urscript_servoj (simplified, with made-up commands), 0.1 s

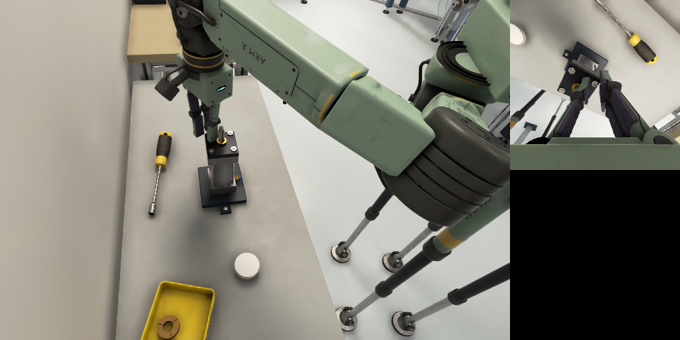R joints -68 112 78 103 66 96 -88, 679 92 166, 0 0 -100, 75 -66 0, 15. Torso joints 602. Base. Camera 575 513 584, 1 -63 -78, -99 -11 8
servoj([-1.1811, 1.9509, 1.3602, 1.8052, 1.1482, 1.6744, -1.5348])
rq_move(222)
set_torso([0.602])
set_base([0.000, 0.000, 0.0000])

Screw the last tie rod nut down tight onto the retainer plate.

servoj([-1.1855, 1.9635, 1.3664, 1.8060, 1.1373, 1.6629, -2.0231])
set_torso([0.601])
set_base([0.000, 0.000, -0.0001])
